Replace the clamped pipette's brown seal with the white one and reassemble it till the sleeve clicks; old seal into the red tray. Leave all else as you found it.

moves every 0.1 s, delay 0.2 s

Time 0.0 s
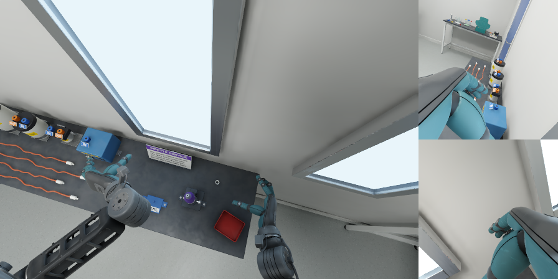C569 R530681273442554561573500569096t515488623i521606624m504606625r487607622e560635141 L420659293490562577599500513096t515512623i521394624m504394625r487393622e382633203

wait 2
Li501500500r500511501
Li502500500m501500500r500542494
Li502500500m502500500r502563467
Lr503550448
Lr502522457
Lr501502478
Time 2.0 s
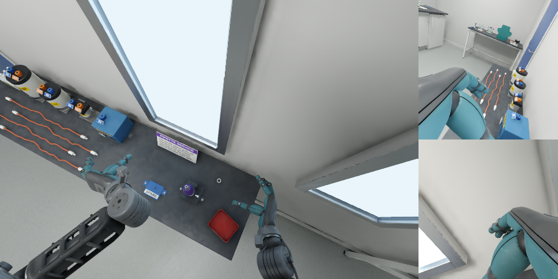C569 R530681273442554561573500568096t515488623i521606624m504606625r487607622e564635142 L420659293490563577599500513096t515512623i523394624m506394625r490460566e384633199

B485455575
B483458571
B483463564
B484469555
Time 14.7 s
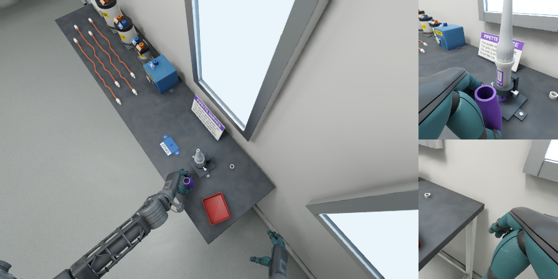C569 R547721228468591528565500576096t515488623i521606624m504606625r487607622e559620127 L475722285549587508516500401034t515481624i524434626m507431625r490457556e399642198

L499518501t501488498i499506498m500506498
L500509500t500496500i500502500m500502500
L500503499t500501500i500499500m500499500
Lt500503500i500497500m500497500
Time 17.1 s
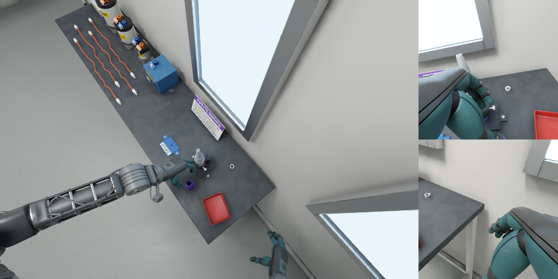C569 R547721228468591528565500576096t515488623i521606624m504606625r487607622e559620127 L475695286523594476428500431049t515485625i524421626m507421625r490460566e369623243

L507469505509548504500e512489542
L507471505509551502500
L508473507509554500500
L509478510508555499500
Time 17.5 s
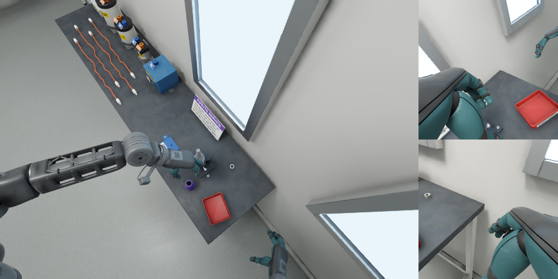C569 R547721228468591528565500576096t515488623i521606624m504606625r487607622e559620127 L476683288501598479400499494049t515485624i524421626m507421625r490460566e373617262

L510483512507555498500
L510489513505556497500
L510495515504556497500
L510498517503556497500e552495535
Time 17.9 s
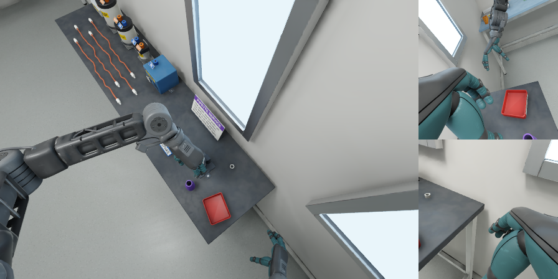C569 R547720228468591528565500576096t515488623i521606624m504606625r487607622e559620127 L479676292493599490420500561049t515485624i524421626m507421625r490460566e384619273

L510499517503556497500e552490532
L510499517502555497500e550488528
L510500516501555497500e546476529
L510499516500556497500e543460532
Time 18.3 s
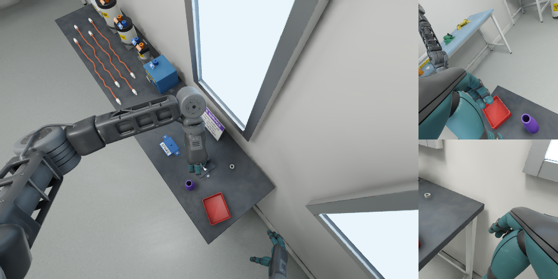C569 R547721228468591528565500576096t515488623i521606624m504606625r487607622e559620127 L482675299495600499491500600049t515485624i524421626m507421625r490460566e405618287

L508499517500556497500e541451530
L505500513500541498500e530461520
L502500506500519500500e514481508
Le504496502
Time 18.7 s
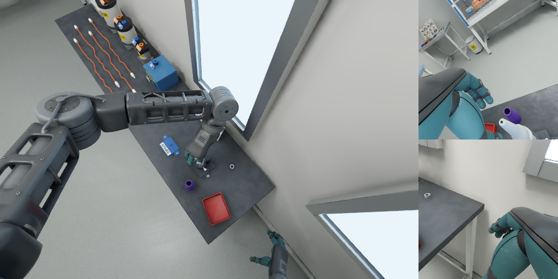C569 R547721228468591528565500576096t515488623i521606624m504606625r487607622e559620127 L486674306500600500565500576049t515485624i524421626m507421625r490460566e423603299

hold
Lt500499500i500502500m500501500
L499509500500503500500t500497500
L496522501500510500500t501490499i500505499m500504499r500500498
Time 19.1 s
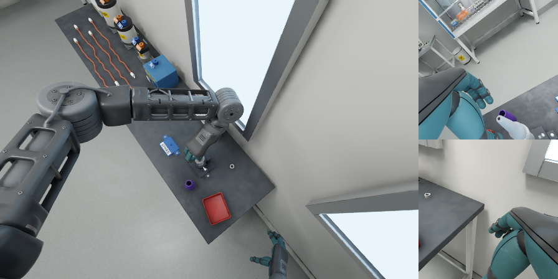C569 R547720228468591528565500576096t515488623i521606624m504606625r487607622e559620127 L486674307500600500571500570049t515485624i524421626m507421625r490460566e427598301

L496530501500515500500t500495500i500503500m500502500r500499500
L496531502500515500500t500501500i500499500r500500501
L498531501500515500500i500498500
L499530501500514499500
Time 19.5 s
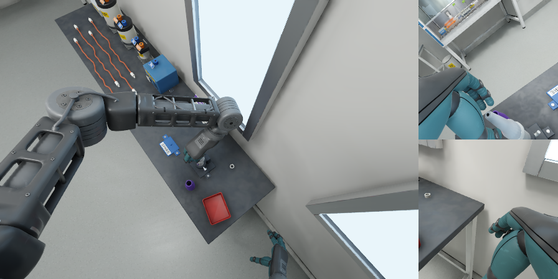C569 R547720228468591527565500576096t515488623i521606624m504606625r487607622e559620127 L485683307499600500581500558039t516479624i524426625m507424625r490460565e429601300

L500529500500514499500
L500529500501514500500e513508495
L501522500501510500500e512504497
Le505502499
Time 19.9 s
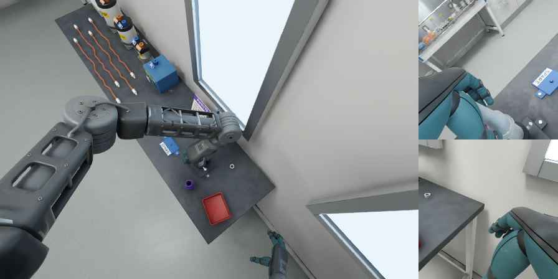C569 R547720228468591528565500576096t515488623i521606624m504606625r487607622e559620127 L484696308500600499592500540044t515482624i524424625m507424625r490460566e434605298

L500502500500501500500t500499500i500501500m500501500
L500503499t500495500i500505500m500505500
hold
Lt500495500i500505500m500504500
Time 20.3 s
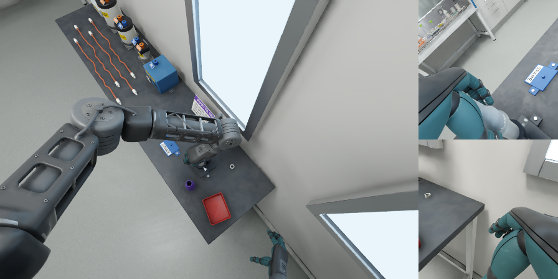C569 R547720228468591528565500576096t515488623i521606624m504606625r487607622e559620127 L484700308500600500594500533042t515482624i524424625m507425625r490460566e436606298

Lt500501500i500504500m500504500
Li500504500m500504500
Li500504500m500504500
Li500504500m500504500
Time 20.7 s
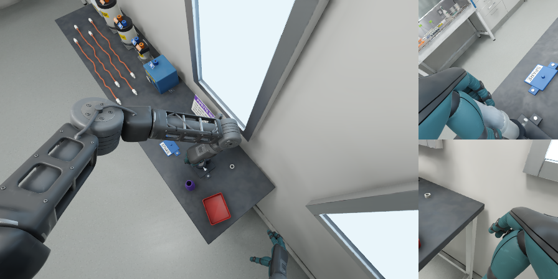C569 R547720228468591528565500576096t515488623i521606624m504606625r487607622e559620127 L484700308500600500594500533034t515479624i524431625m507431625r490460566e436606298

Li500504500m500504500
Li500505500m500504500
Li500499500m500505500
Lt500494499i500502499m500501499
Lt501486498i499506498m499504498r500500497
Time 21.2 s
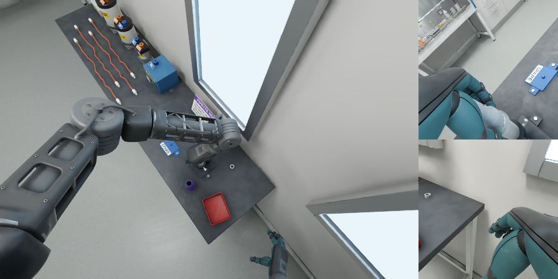C569 R547720228468591528565500576096t515488623i521606624m504606625r487607622e559620127 L484700308500600500594500533030t515480624i524435626m507437626r490460566e436606298

Lt501480495i499510497m499508496
Lt501480495i498510497m499509496r500500497
Lt501480495i498511497m500510496r500500497
Lm500509497r500500497
Lr500500497
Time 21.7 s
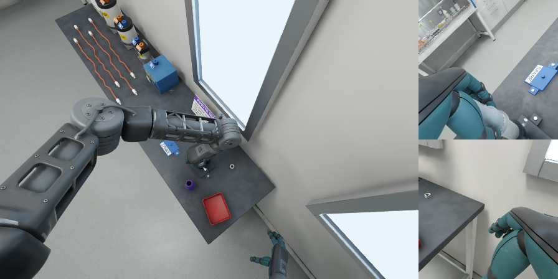C569 R547720228468591528565500576096t515488623i521606624m504606625r487607622e559620127 L484700308500600500594500533026t515477624i524436625m506437625r490460563e436606298

Lr500499497
hold
L501502499499485500500t503470490i498516495m500513494r500499498
L502502500499462500500t503467488i498517494m500515493r500499498
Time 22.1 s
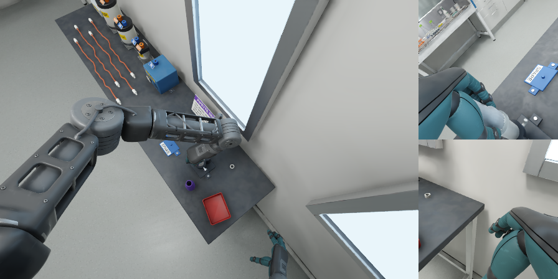C569 R547720228468591528565500576096t515488623i521606624m504606625r487607622e559620127 L484700308500600500594500533026t515477624i524436625m506437625r490460559e436606298

L502502500499446500500t504466488i497518494m499516493
L503501499499441500500t509467488m498518492r500499499e480511494
L504501499499440499500t512467489r500499499
L504500500499440499500e464508494
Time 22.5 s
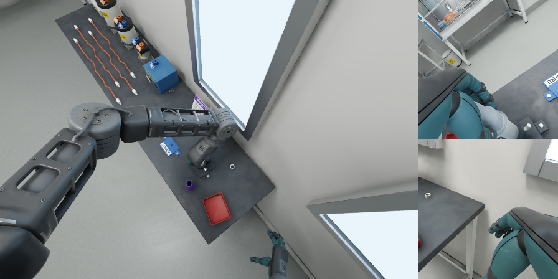C569 R547720228468591528565500576096t515488623i521606624m504606625r487607622e559620127 L484700308500600500570500571024t508475623i525438625m507436625r490458557e433610296

L503500500499441499500e458507492
L503500501498441499500i497518493m501515493
L502500501498440499500
L502500501498440499500e451501483
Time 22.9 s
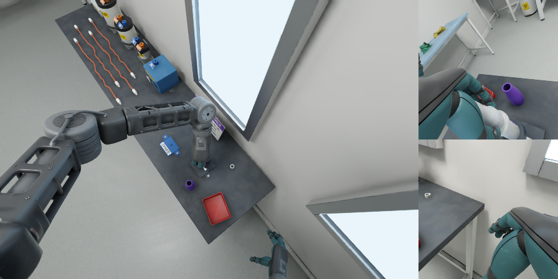C569 R547721228468591528565500576096t515488623i521606624m504606625r487607622e559620127 L485700307500600501492499600024t515477624i524437626m505438625r490457556e419613293

L501499501498443499500
L501499500498447499500
L501499500498452499500
L501499499498459498500
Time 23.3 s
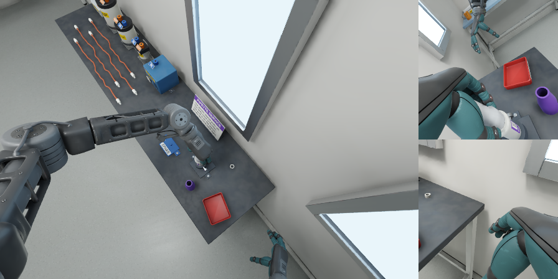C569 R547721228468591528565500576096t515488623i521606624m504606625r487607622e559620127 L486700308499600502415498552025t515477624i524437625m507438625r490457556e395614285

L501499498498464498500
L501499498498467498500
L502498497498467498500
L502498497498466498500
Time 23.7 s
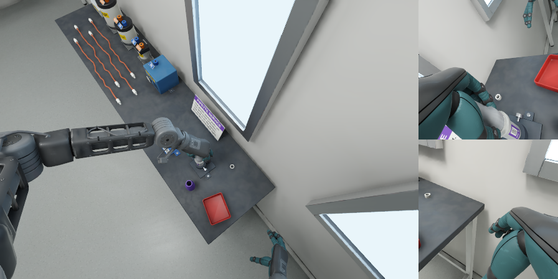C569 R547721228468591528565500576096t515488623i521606624m504606625r487607622e559620127 L486701308498600502400498503025t514477624i524437625m507438625r490457556e388613281

L502498497498465498500
L502498497498462498500t508465487
L502498498499454497500
L502498498499447497500
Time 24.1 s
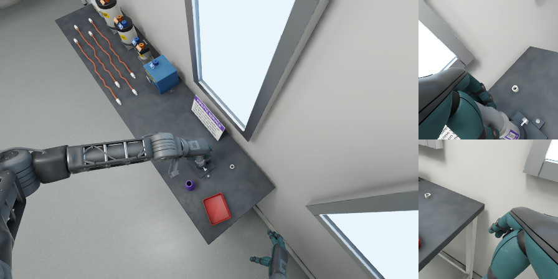C569 R547721228468591528565500576096t515488623i521606624m504606625r487607622e559620127 L485701308498600500410498456025t512477624i524438625m507437625r490457556e385620272

L502498498499443498500t510465487m498517492
L502498498499441498500e542539466
L502499498500440498500
L502499498500440498500e558529476
